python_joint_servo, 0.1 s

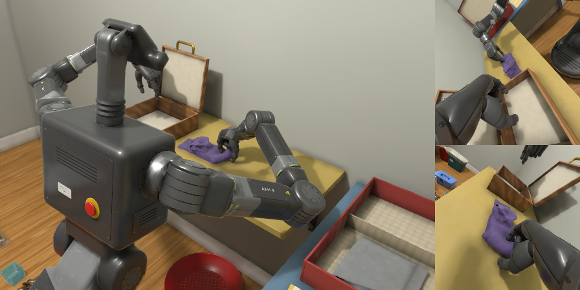R joints 72 34 -57 101 82 -67 -19, 508 -33 18, 3 11 -99, 26 96 12, 29, tips 15 16 124, 15 76 125, 6 44 74, -10 41 66, -21 39 59. L joints 94 65 -58 96 112 -91 -55, 483 306 164, 16 9 -98, -5 99 9, 35, tips 15 -12 124, 15 -81 125, 6 -43 74, -10 -40 66, -22 -39 60. Torso joints 168. Base. Camera -425 -638 733, 70 49 -52, 59 -81 3
right.servo_j([1.248, 0.588, -0.995, 1.764, 1.428, -1.168, -0.331])
right.gripper.move(0.029)
right.move_thumb(0.015, 0.016, 0.124)
right.move_index(0.015, 0.076, 0.125)
right.move_middle(0.006, 0.044, 0.074)
right.move_ring(-0.010, 0.041, 0.066)
right.move_little(-0.021, 0.039, 0.059)
left.servo_j([1.649, 1.132, -1.006, 1.684, 1.951, -1.587, -0.953])
left.gripper.move(0.035)
left.move_thumb(0.015, -0.012, 0.124)
left.move_index(0.015, -0.081, 0.125)
left.move_middle(0.006, -0.043, 0.074)
left.move_ring(-0.010, -0.040, 0.066)
left.move_little(-0.022, -0.039, 0.060)
torso.move(0.168)
base.move(0.000, 0.000, 0.000)

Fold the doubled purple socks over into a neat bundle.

right.servo_j([1.241, 0.586, -0.998, 1.760, 1.425, -1.161, -0.337])
right.gripper.move(0.028)
right.move_thumb(0.015, 0.017, 0.124)
left.servo_j([1.650, 1.130, -1.006, 1.680, 1.950, -1.588, -0.954])
left.move_index(0.015, -0.082, 0.125)
left.move_little(-0.021, -0.039, 0.060)
